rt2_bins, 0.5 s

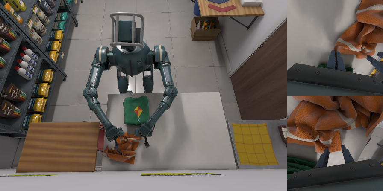R 610 -105 38, 0 0 -100, 45 -89 0, 40. L 604 66 53, 0 -16 -99, 0 -99 16, 4. Base. Camera 781 103 1182, -40 -1 -92, 1 100 -2

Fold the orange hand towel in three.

0 127 129 118 128 128 128 163 128 128 128 128 128 128 243 128 128 128
